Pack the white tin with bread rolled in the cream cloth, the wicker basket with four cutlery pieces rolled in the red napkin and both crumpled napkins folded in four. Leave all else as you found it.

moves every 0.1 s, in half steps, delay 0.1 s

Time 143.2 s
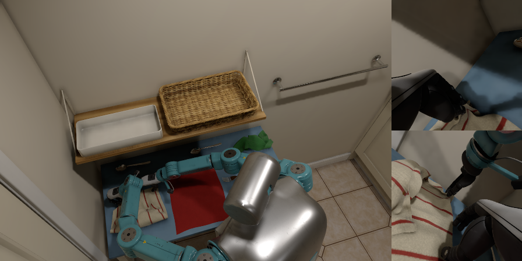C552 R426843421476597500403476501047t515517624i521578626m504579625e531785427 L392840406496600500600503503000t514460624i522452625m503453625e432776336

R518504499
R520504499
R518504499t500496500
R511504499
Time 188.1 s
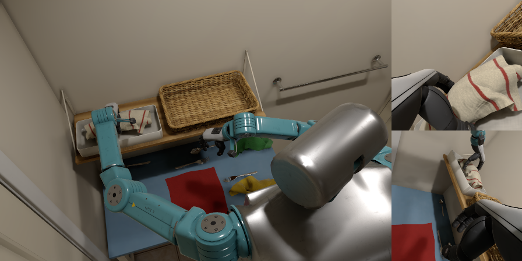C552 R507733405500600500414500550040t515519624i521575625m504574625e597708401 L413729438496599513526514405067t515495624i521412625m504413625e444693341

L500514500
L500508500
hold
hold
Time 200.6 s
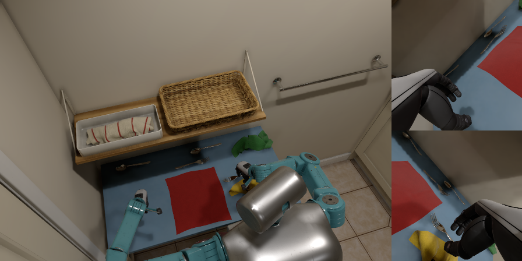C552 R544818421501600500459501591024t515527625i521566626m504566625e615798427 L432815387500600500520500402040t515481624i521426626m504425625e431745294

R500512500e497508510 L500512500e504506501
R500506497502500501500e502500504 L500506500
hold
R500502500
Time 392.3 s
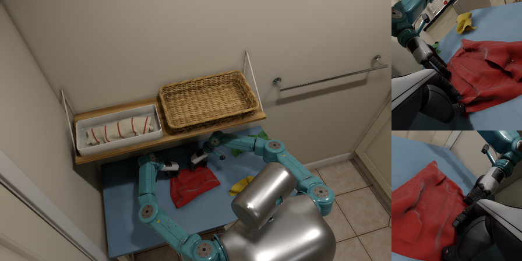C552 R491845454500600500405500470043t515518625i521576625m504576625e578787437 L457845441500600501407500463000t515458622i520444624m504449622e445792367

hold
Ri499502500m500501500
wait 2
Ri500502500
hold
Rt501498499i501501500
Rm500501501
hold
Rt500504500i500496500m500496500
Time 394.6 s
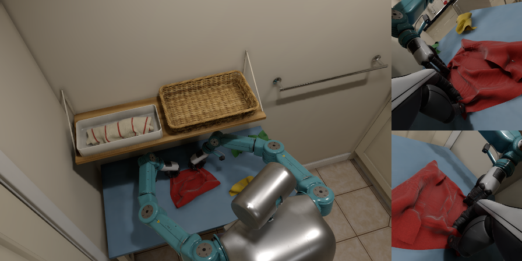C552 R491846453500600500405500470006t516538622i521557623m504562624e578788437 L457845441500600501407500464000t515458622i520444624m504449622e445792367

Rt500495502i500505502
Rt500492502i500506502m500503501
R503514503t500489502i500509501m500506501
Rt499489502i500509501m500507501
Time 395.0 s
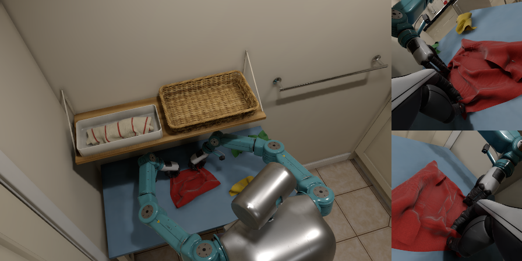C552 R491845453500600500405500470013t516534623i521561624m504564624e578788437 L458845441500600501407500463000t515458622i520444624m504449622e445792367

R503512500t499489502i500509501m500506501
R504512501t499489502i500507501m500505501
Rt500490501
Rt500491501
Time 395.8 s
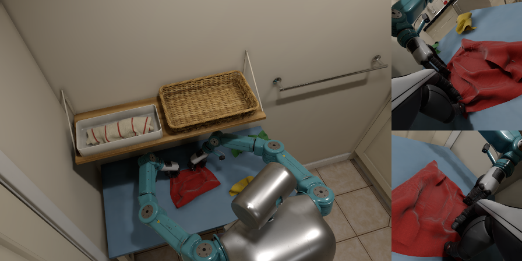C552 R491845453500600500405500470021t516532623i521567625m504568625e578788437 L457845441500600501407500463000t515458622i520444624m504449622e445792367

R501510501t502518494i500488497m500494498
Rt501510497i500493499
R503508503t500502500i500498500m500498500
R503510503t499498501i500500501m500499501
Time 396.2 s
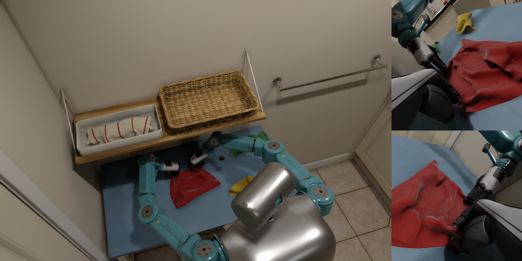C552 R491846453500600500405500470002t517544620i521558623m504563623e578788437 L457845441500600501407500464000t515458622i520444624m504449622e445792367

Rt499496502i500502501
Rt499494502i500503501m500500501
R503512503t499495502
Rt499493502i500504501m500500501
R501512501t499493503i500506502m500503502
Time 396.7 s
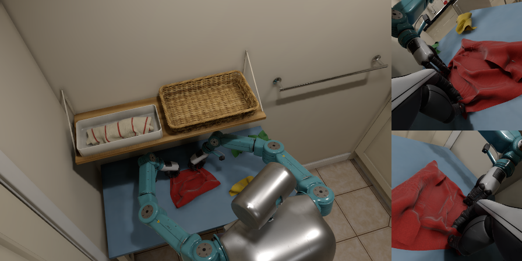C552 R490845453500600500405500470006t516540622i521559623m504563624e578788437 L457845441500600501407500463000t515458622i520444624m504449622e445792367

Rt500497501i500503501m500502501
Rt500502499i500499500m500500501
Rt500503499i500498500m500499500
R503512503t501508498i500495499m500498500
R503512503t502513495i499491497m500496499
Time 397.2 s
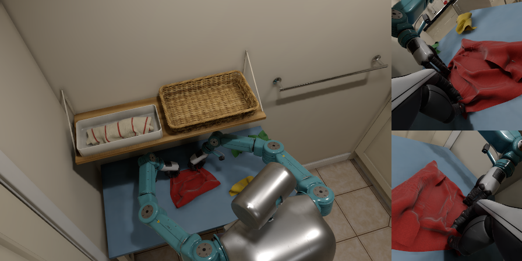C552 R490845453500600500405500470006t516541622i521560624m504562624e577788437 L457845441500600501407500463000t515458622i520444624m504449622e445792367

Rt502519492i499487495m501493498
hold
Rt503522489i499484494m500493498
R501512501
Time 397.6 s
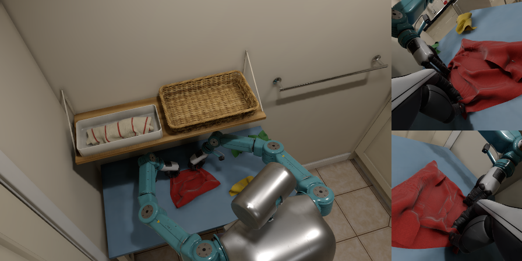C552 R490845453500600500405500470000t516545621i521558623m505560624e577788437 L458845441500600501407500464000t515458622i520444624m504449622e445792367

Rt504525486i500481492m500491497
Rt504524487i500481492
Rt504525486i498480491m501493497
R501512501t504526486i497480491m501493497
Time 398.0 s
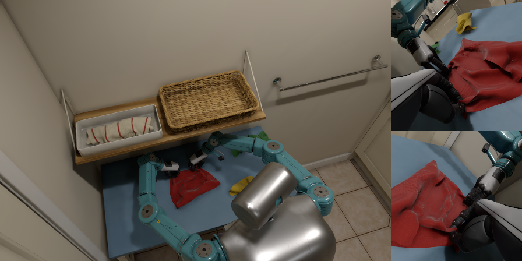C552 R490845453500600500405500470000t515547621i521557624m504556623e577788437 L458845441500600501407500464000t515458622i520444624m504449622e445792367

hold
R501510499t503526485
Ri495480491m500492496
hold
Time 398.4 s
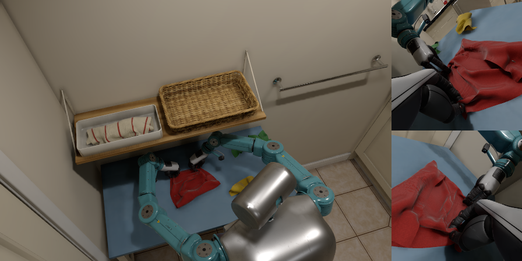C552 R490845453500600500405500470000t516548621i524556624m505556623e577788437 L458845441500600501407500463000t515458622i520444624m504449622e445792367

R500512503
Ri499479490
hold
R503510503
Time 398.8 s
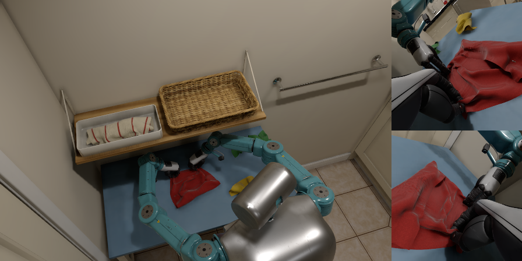C552 R490845453500600500405500470000t514548621i519557624m504556623e577788436 L458845441500600501407500463000t515458622i520444624m504449622e445792367

Rt506526485i500478490
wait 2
Rm501491496
hold
R501510501 L499510499
R501502501501498499500m500491496 L499504499499498501500
R503494503 L497494497501496501500
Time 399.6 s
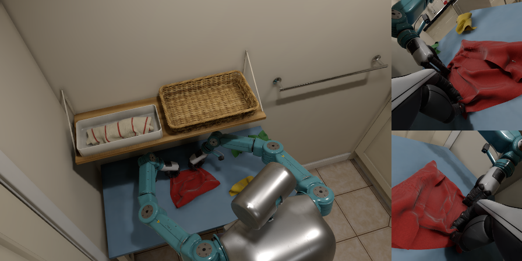C552 R490845453500600500405500470000t515547621i522556624m505556624e577788437 L457845441500600500407500463000t515458622i520444624m504449622e445792366

R501486504503496500500t505527484 L496484496503496503500t505469483i500523489m501507497
R500478503503496503500 L494474494504496501500
R500472500504496504500i498478489 L496470493506494503500
R500468500507498504500 L500466492506494503500
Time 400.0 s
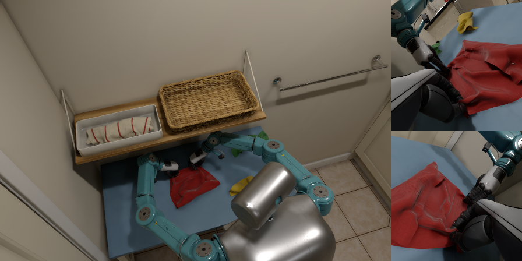C552 R490842454499600502405500468000t515547621i522556624m504556624e578786438 L457841440498600503408499461000t516458622i520444624m505449623e441791362

R503464494510496504500 L503460486507494504500
R509462489511496506500 L504456479511494506500
R513458482513494507500 L509452472515494507500
R516456476514494509500e542470517 L513450465515492507500
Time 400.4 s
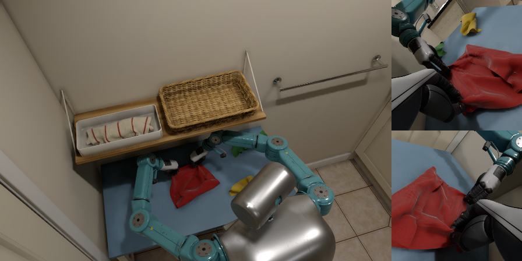C552 R491834452495599510406499465000t515547621i521556625m504556624e584782441 L457833437494599509410498456000t516458622i520444624m505449623e435789353

R519458470517494509500 L516452459515492507500
R520460466517496509500 L519456456517492509500
R523466463515496507500 L522464454517494509500
R524470462515496507500 L523470452515494507500e477484439
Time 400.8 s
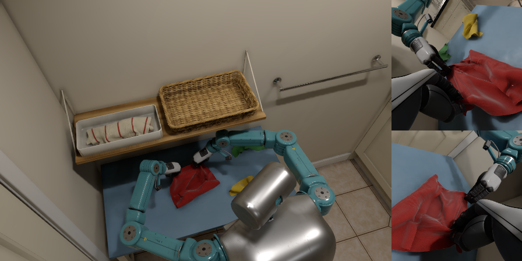C552 R494825446488597521408497461000t515547621i521556625m504556624e593776444 L461823429487597521413499451000t516458622i520444624m505449623e429786340

R524478459514496509500 L524478454514496506500e482484445
R524486459513498507500 L523484455513500507500
R523488463511500506500t505527484 L523488458513500507500
R522492465511500506500 L520492461511500506500
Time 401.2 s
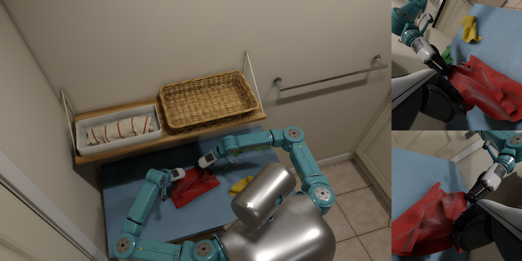C552 R499820438482593531409496459000t515547621i521556625m504556624e600773445 L466818420481593531414499449000t516458622i520444624m505449623e425784329

R522496468510500507500 L520494463508500506500
R520498469508500506500 L519498465508500506500
R513500479 L513500479
hold
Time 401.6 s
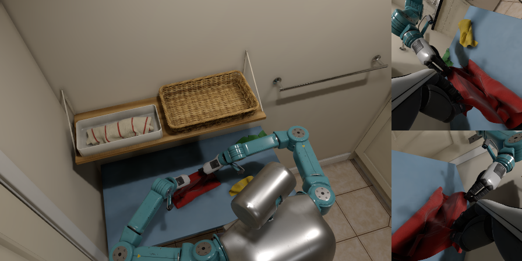C552 R503819431478590537409495459000t515548621i521557625m504556624e604774445 L470816412477590538414500449000t516458622i520444624m505449623e425783322

hold
hold
hold
hold
hold
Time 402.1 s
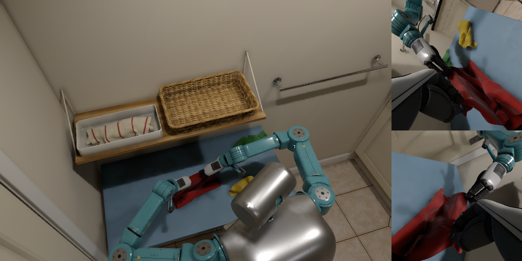C552 R503819431478590537409495459000t515548621i521557625m504556624e604774445 L470816412478590538414500449000t516458622i520444624m505449623e425783323

hold
hold
hold
hold
hold
hold
hold
hold
R501500501
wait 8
R501500499 L500500497
R507502487504500501500 L504500487499502499500
R513502476506500503500 L513502476499504499500
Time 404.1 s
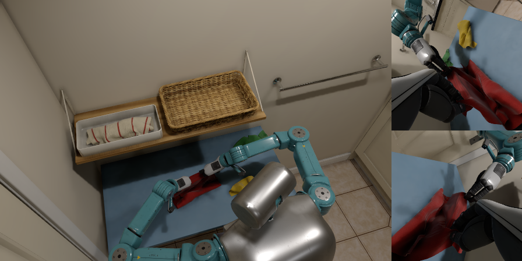C552 R503819430478590538409495459000t515548621i521557625m504556624e604774445 L471817411478590538414500450000t516458622i520444624m505449623e425783322

R517504469507500504500e508504500 L517506469499506499500
R519506468507500504500 L519508468497506497500
R517510466507500504500 L519510468499506496500
R517514466507500504500 L519514465500506494500
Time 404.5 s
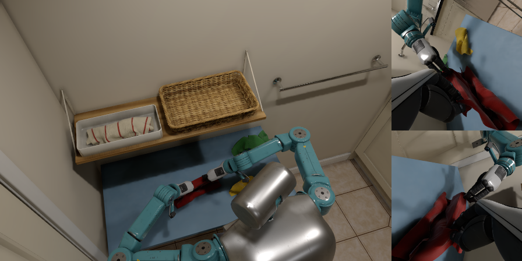C552 R507820424475587543409494459000t515548621i521557625m504556624e606776445 L475818405481591538412501453000t516458622i520444624m505449623e424782317

R520520466510500504500 L519520465500504492500
R520524466511500506500 L519526465502504490500
R520532469511500506500 L517534466502506490500
R517538472510500504500 L516538468503506489500
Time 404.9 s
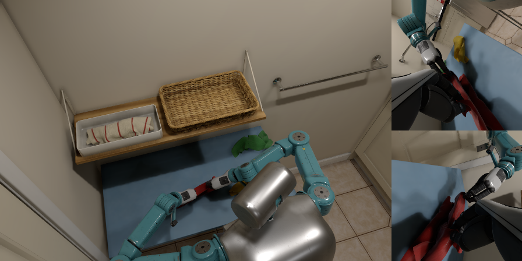C552 R511825417471582549409493458000t515548621i521557625m504556624e607783444 L479824398489591539410507456000t516458622i520444624m505449623e425781309

R514542475510500504500 L514542469503504489500
R514542478510500507500 L513544473503502492500
R512538480508500506500 L512542477503502494500
R510536485507500504500e502532490 L510540482503502497500
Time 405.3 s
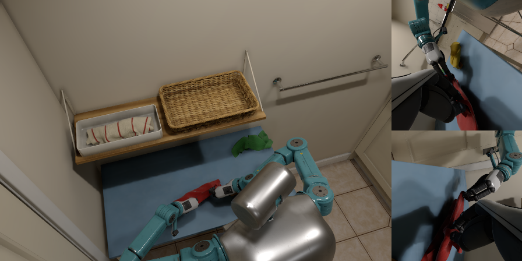C552 R514834413468578554410492458000t515548621i521557625m504556624e608793441 L482832392495591541410514459000t516458622i520444625m505449623e426781303

R509532486 L507536485501502499500
R507530490 L507532487501502499500
R506526492 L506526489503500500500
R504522493 L504524490504500501500
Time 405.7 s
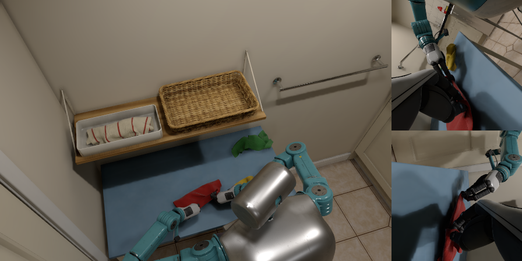C552 R515840410467576556410492457000t515548621i521557625m504556624e608798440 L483839389496590543410516460000t516458622i520444625m505449623e426783301

R503518494 L504520493503500503500
R503516497 L503518494
R503510497 L503510497501500501500
R501504499
